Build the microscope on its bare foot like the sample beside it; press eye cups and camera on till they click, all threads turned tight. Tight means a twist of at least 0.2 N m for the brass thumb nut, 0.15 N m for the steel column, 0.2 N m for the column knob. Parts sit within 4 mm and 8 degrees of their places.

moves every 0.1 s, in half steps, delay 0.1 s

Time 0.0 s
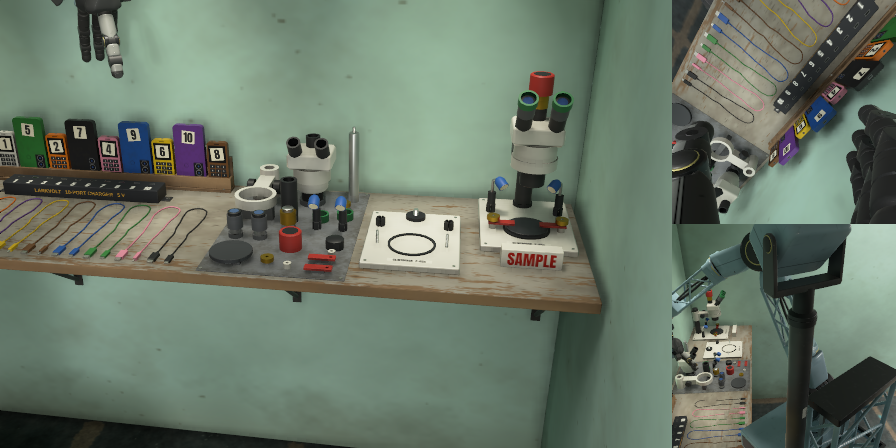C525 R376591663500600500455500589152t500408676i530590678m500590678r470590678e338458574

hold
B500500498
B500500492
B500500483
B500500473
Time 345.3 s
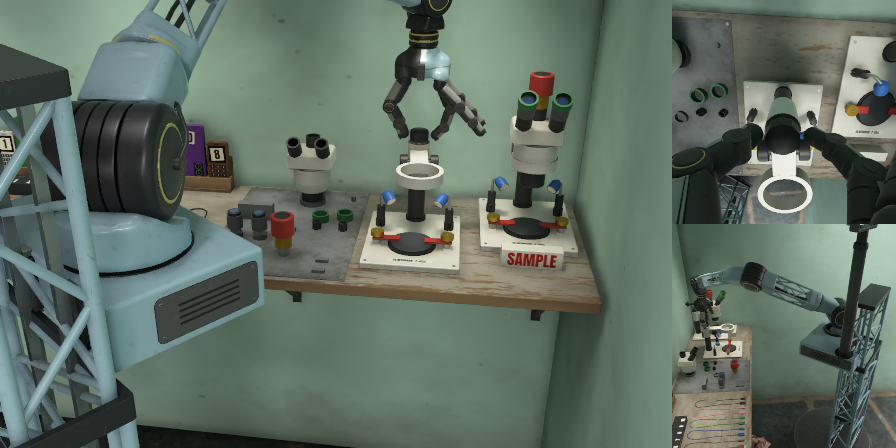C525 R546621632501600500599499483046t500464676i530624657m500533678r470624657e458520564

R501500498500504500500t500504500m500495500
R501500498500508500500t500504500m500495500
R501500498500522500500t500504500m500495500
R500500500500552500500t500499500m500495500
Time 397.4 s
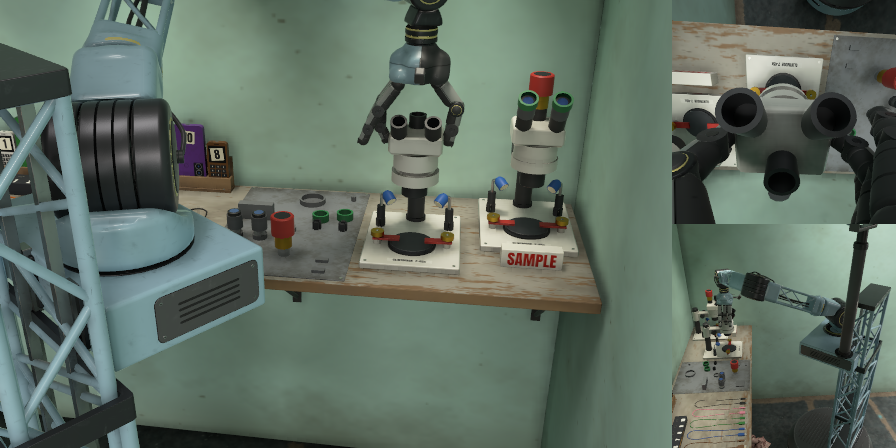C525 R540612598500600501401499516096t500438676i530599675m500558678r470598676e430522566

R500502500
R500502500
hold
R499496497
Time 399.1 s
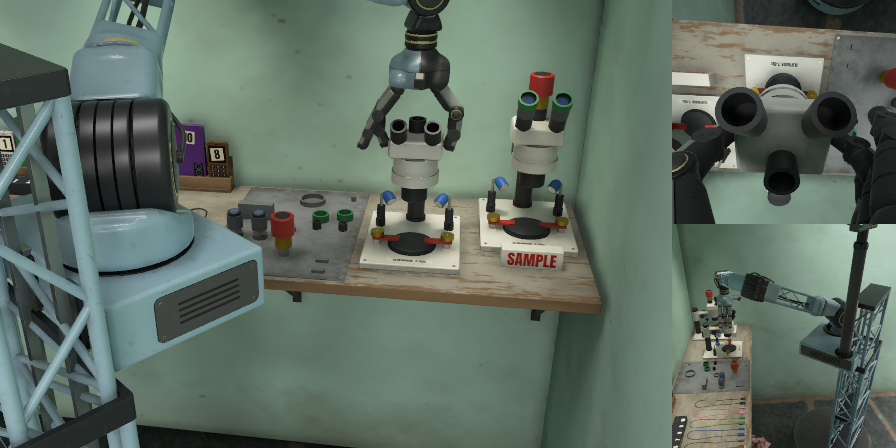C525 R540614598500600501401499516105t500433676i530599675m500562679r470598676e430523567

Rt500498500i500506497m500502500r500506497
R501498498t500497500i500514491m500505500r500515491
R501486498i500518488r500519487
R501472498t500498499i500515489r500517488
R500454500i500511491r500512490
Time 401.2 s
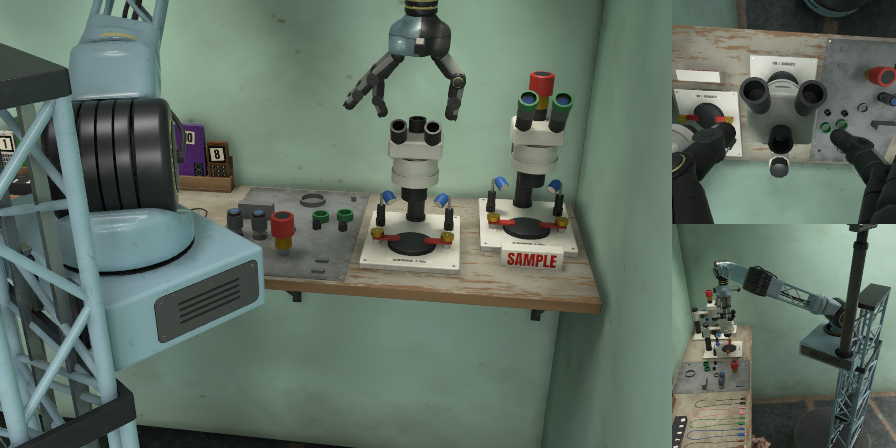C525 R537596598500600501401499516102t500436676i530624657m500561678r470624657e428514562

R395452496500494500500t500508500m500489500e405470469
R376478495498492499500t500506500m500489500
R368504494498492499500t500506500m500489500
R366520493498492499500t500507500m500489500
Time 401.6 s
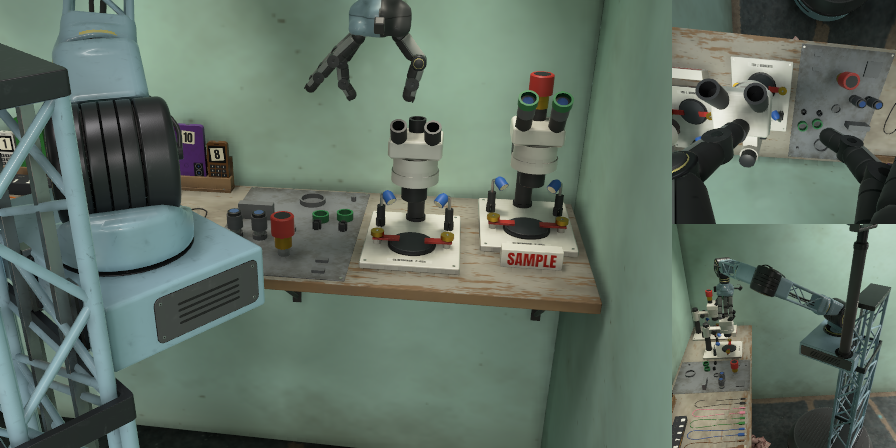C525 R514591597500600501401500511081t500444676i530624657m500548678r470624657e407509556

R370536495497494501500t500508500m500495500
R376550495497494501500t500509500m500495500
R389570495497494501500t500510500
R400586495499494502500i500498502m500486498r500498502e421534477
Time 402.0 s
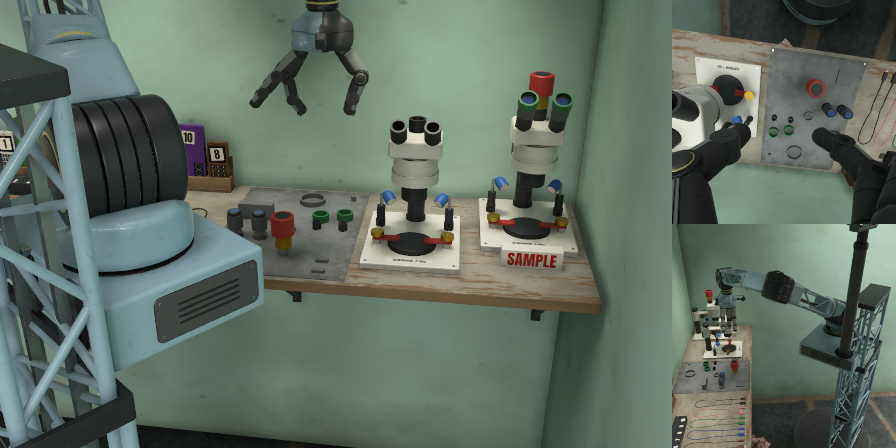C525 R492598596501600501400501507067t500452676i530624657m500542678r470624657e390509550

R418604498500496500500t500501500i500501499m500499500r500501500e436546489
R437616498500496500500t500501500m500501500e451552499
R454624498t500502500i500501499m500505501e470558512
R469626497e482560519
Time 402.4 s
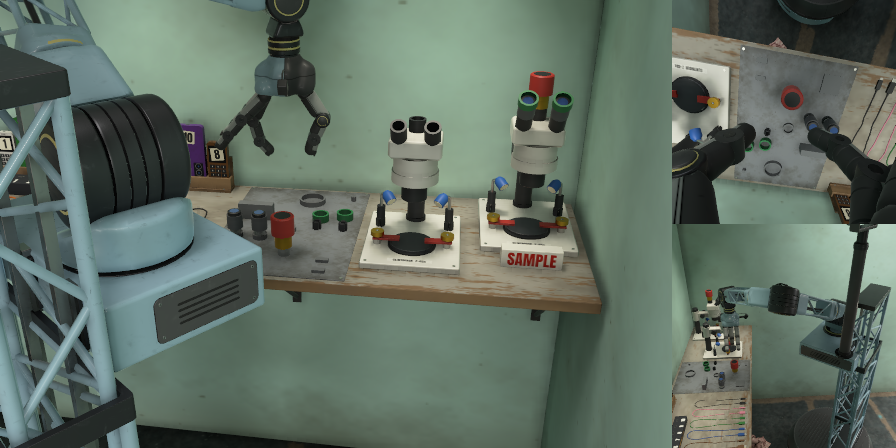C525 R476620596501600500400501504059t500456676i530624657m500538678r470625657e377518547

R484616498e494558523
R492602497e500552523
R498572499
R498544499
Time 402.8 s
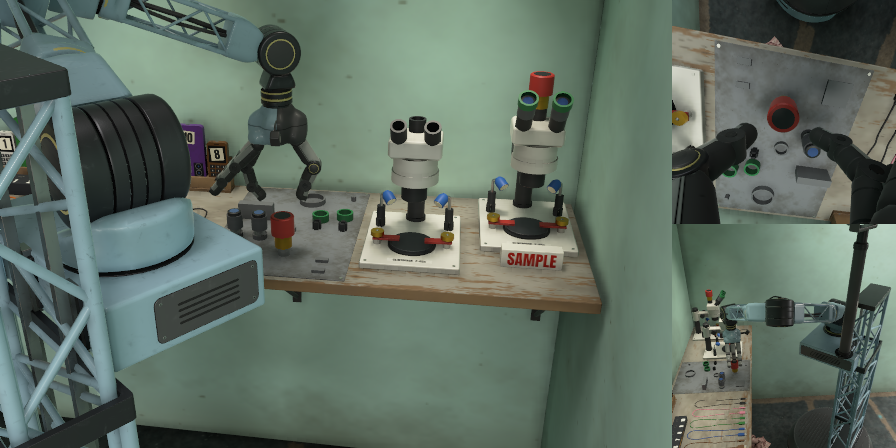C525 R473642596501600500400501504059t500458676i530625657m500539678r470624658e374530551

R500518500
R501506498
hold
hold
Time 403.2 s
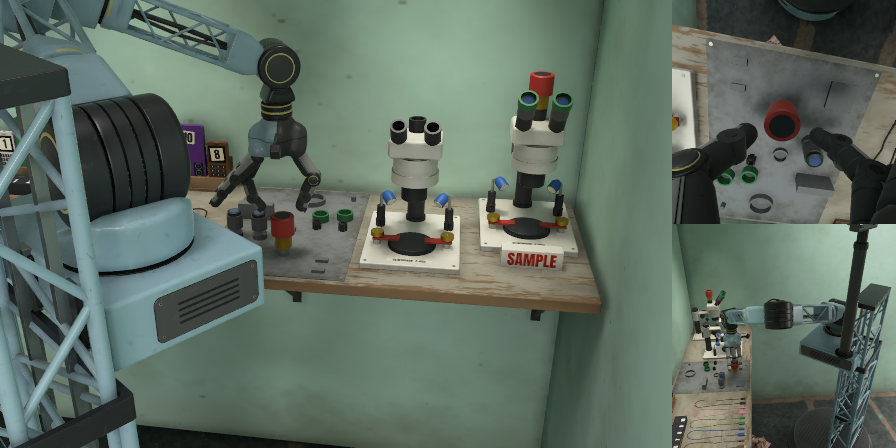C525 R473646596501600500400501504058t500458676i530625657m500539678r470624658e375533553

hold
R500508500500498500500
R502518501
R502532501
R500538500
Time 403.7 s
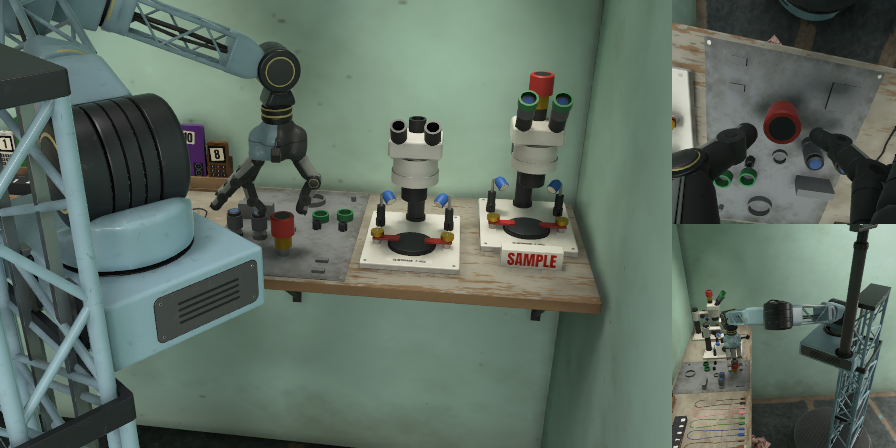C525 R473648596501600500400501503058t500458676i530625657m500539678r470624658e375534553

R500534500
R500522500
hold
hold
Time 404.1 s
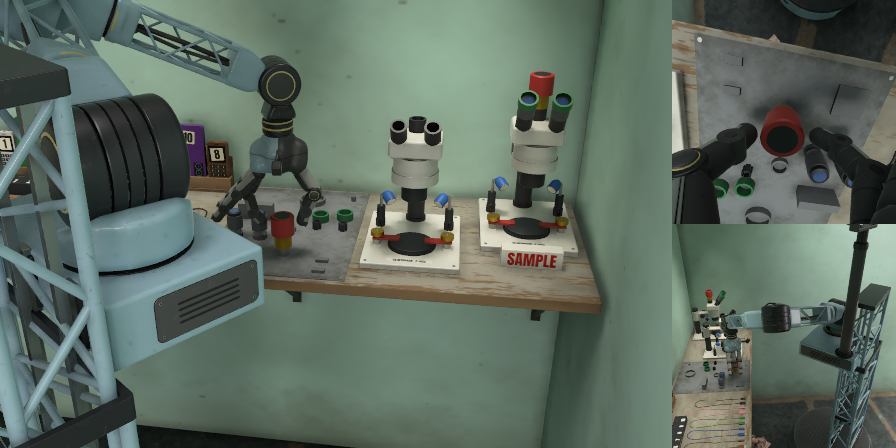C525 R473655596501600500400501503058t500458676i530625657m500539678r470624658e376537555

R501500498
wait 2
Rt500503500m500497500
Rt500505500m500495500
Rt500505500m500495500
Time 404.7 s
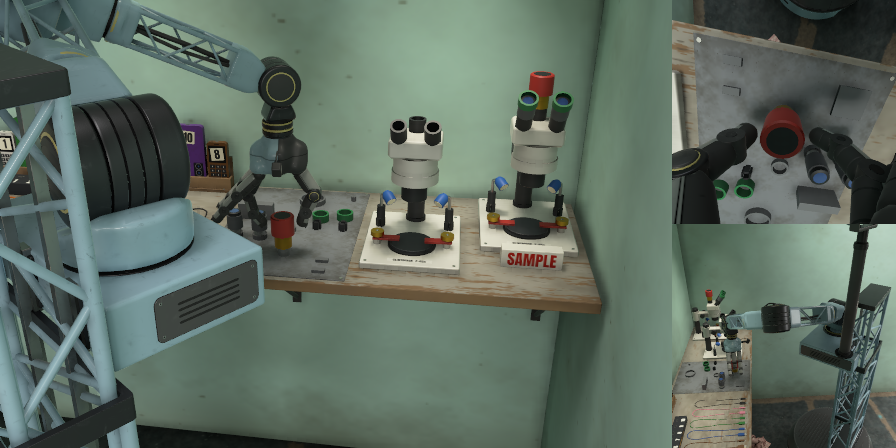C525 R473655596501600500400501503056t500459676i530625657m500538678r470624658e376537555

Rt500505500m500495500
Rt500505500m500495500
Rt500505500m500495500
Rt500501500m500499500
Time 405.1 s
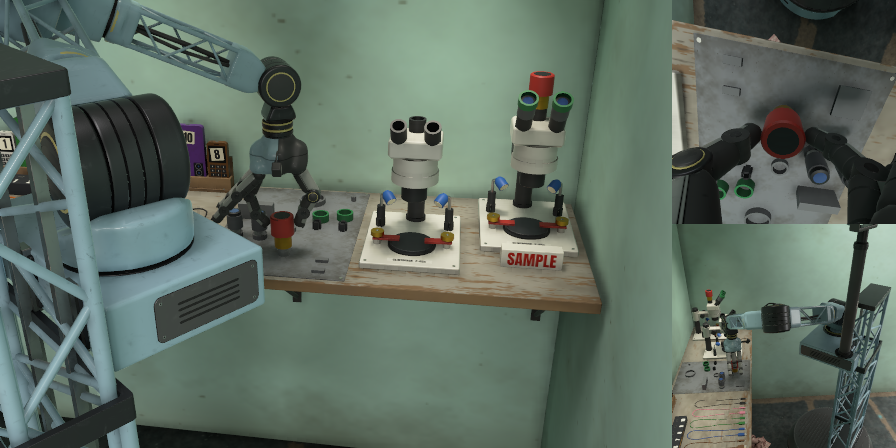C525 R473655596501600500400501503046t500463676i530625657m500533678r470624658e376537555

Rt500507498i500497503m500488497r500499501
Rt500515496i500493506m500476492r500495504
Rt500522493i500493506m500467487r500491507
R500490500i500492506m500469488r500492507
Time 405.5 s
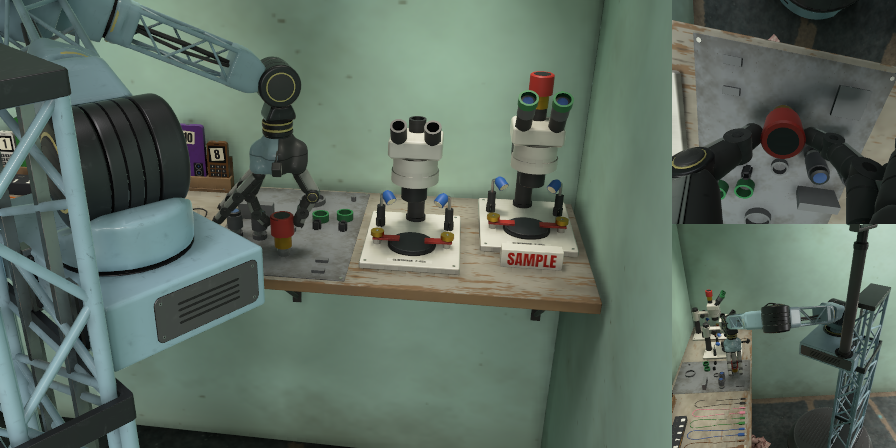C525 R473655596501600500400501503042t500465676i530619662m500530678r470619662e376537555

R500472500t500522493i500492506m500468488r500492506e496492494
R504440500i500492506r500492506
R510408502i500492505r500492505
R525382503i500492505r500492505
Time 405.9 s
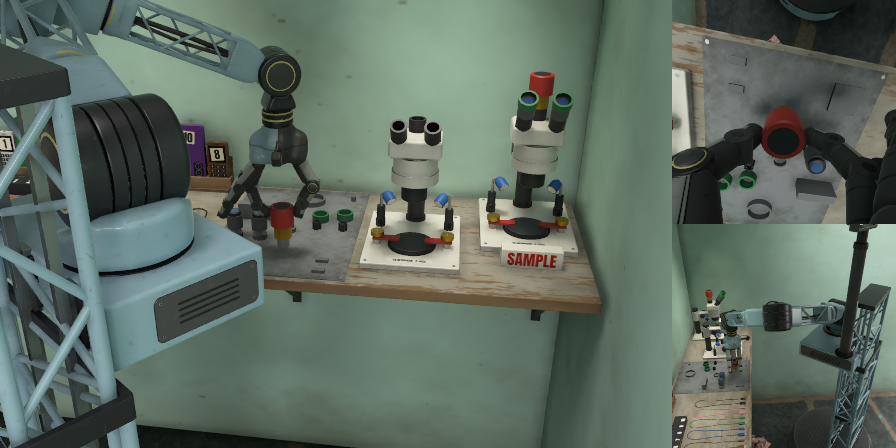C525 R474644596501600501400501503041t500466675i530610669m500530678r470609669e375532553

R541374504i500492505r500494504e524438487
R557376508i500492505r500493504e537446497
R571380511e549454505
R582388513i500497501r500498501
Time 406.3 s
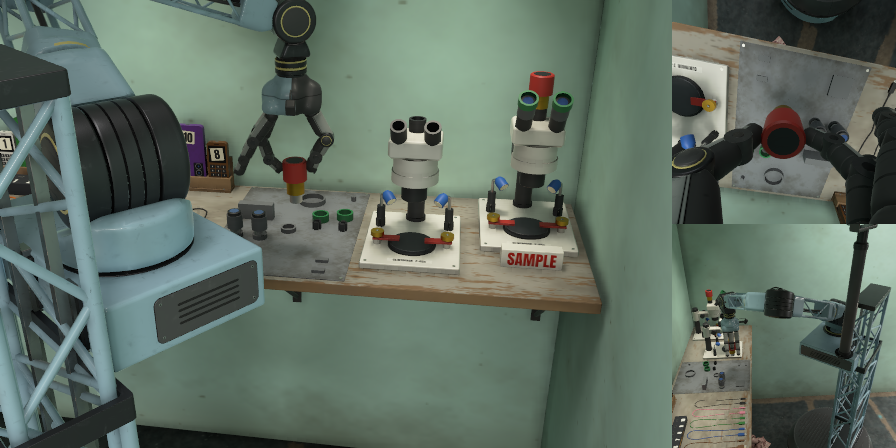C525 R484620597500600501400500503041t500466675i530601674m500530678r470601674e382520551

R594396511i500499500r500498501
R600404513i500499500
R605410515i500497501
R610416515
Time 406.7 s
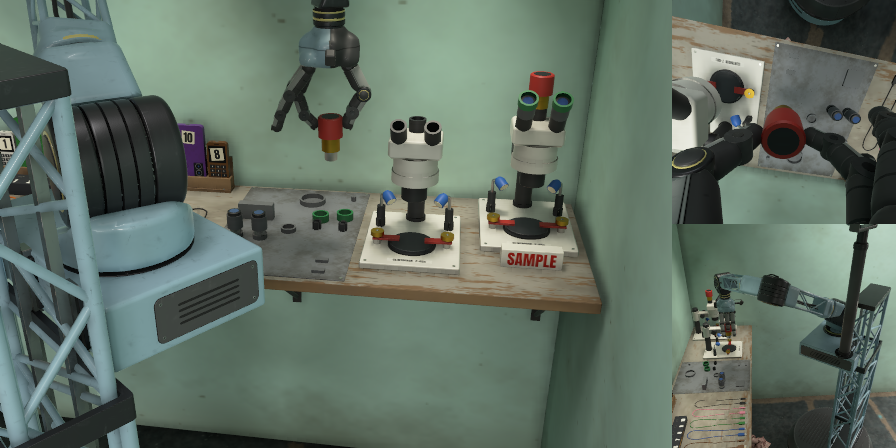C525 R501602599500600500400500503041t500466675i530599675m500530678r470600675e393514554

R613420516i500496501r500499500
R613424516
R615430517r500498500e608494520
R608444514r500497501e602500518
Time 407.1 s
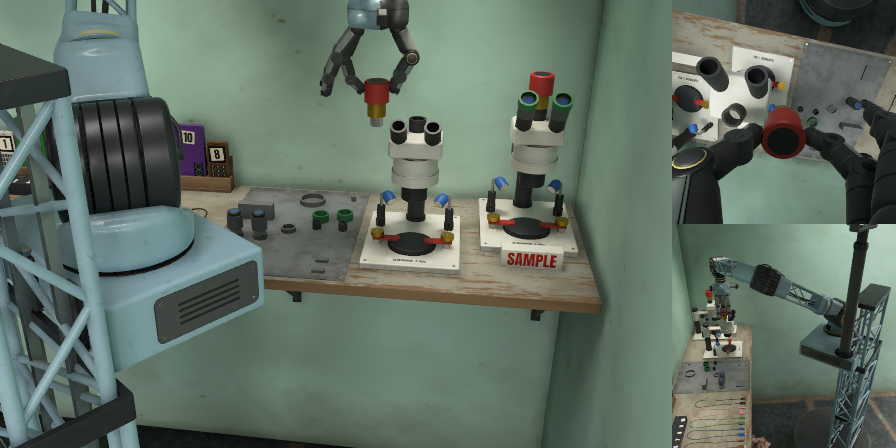C525 R523586602500600500400500503041t500466675i530594676m500530677r470598675e414509558

R594466511e590506516
R566492507
R535514504
R509520503
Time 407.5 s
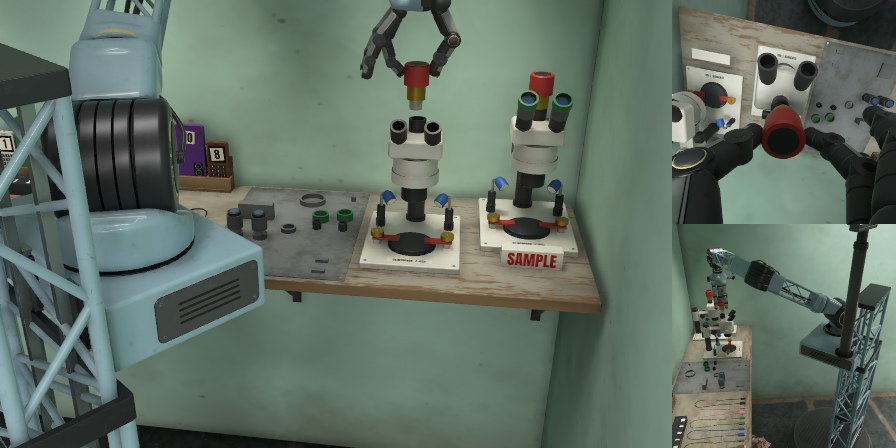C525 R540582604500600500400500503041t500466675i530594676m500530677r470596676e433511561

R500512500
hold
hold
hold
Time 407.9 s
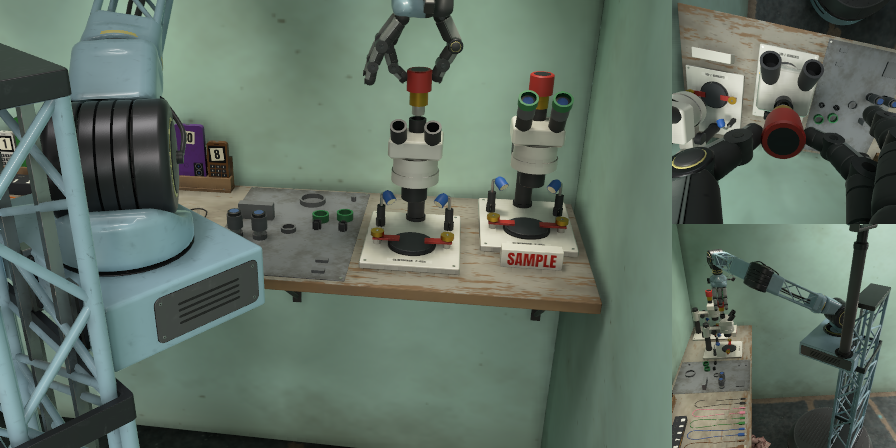C525 R541583605500600500400500503041t500466675i530594676m500530678r470596676e433512561

hold
R501500498501500503500
R501502496
R501506496
R501508498
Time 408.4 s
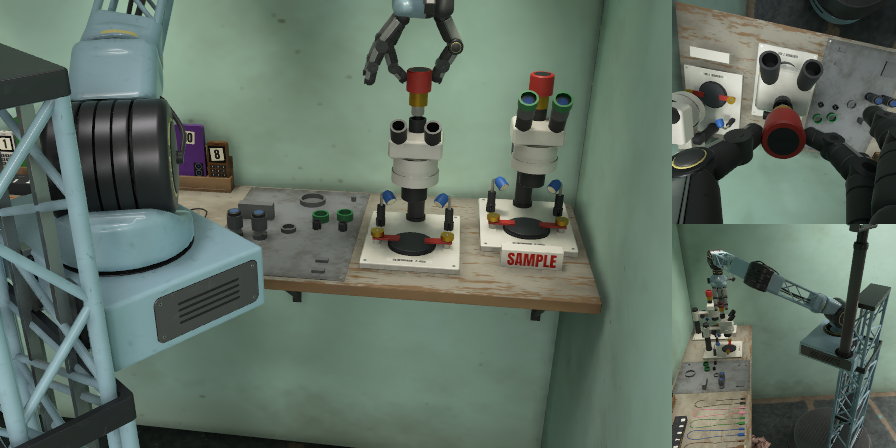C525 R541584604499600501400499503041t500466675i530594676m500530677r470596676e434511561

R498510499
R501510498
R501508498
R500508500
